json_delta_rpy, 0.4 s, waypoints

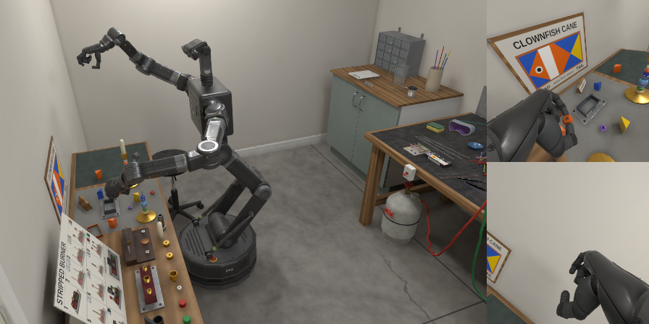R 561 -205 1382, 40 16 -90, 89 16 42, 22, tips 16 21 106, 17 72 108, 6 43 74, -10 40 66, -22 39 60. L 518 412 1001, -10 -39 -91, -93 37 -6, 7, tips 18 -31 107, 18 -61 108, 6 -44 65, -10 -42 58, -21 -41 53. Base. Camera 465 1844 1943, -29 -81 -51, -94 34 -1

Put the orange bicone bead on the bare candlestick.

{"right": {"position": {"x": -0.4, "y": -0.1, "z": 0.1}, "rotation": {"roll": 0.0, "pitch": -0.1, "yaw": 0.0}, "index": {"index_x": -0.2, "index_y": 0.1, "index_z": 0.0}, "middle": {"middle_x": 0.0, "middle_y": -0.2, "middle_z": -0.5}, "little": {"little_x": 0.2, "little_y": 0.0, "little_z": 0.1}}, "left": {"position": {"x": -76.1, "y": 20.9, "z": 17.3}, "rotation": {"roll": -0.2, "pitch": 0.7, "yaw": -17.9}, "grip": 0.00, "thumb": {"thumb_x": 0.1, "thumb_y": -3.5, "thumb_z": -1.5}, "index": {"index_x": 0.7, "index_y": 4.4, "index_z": -1.7}, "middle": {"middle_x": 0.0, "middle_y": 0.0, "middle_z": -0.1}, "ring": {"ring_x": -0.3, "ring_y": 0.2, "ring_z": 0.2}, "little": {"little_x": 0.0, "little_y": 0.0, "little_z": 0.1}}, "base": {"forward": 0.2, "left": -0.2, "turn_left": 0.0}}
